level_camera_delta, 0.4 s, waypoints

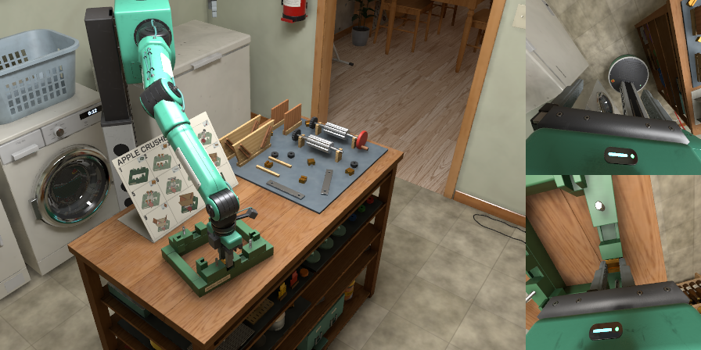R -111 1065 1074, 0 100 1, 63 1 -78, 23. L -230 709 2302, -1 100 0, 22 0 -98, 110. Base. Camera 1138, 0 58 82, 100 0 0

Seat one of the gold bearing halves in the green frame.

R500510500500500500489 L500500501 B500500500
